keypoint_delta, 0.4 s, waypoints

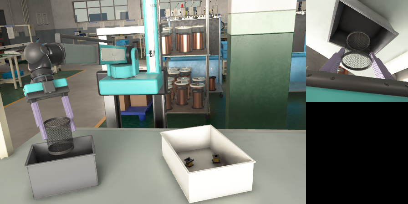R -318 321 790, 26 89 -37, 81 0 59, 79. Camera 507, -2 29 96, 100 6 0

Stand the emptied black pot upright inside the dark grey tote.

R500571502509500505492500494
